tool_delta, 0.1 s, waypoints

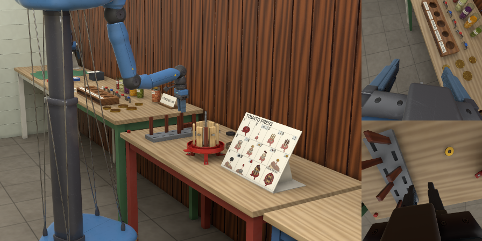R 4 722 3082, 4 100 2, 42 0 -91, 28. L -719 477 3564, -4 74 67, 100 0 6, 94. Base. Camera 1673, 0 25 97, 100 0 0

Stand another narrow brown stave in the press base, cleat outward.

R507466504501502503500 L500500501500500500500 B500500500
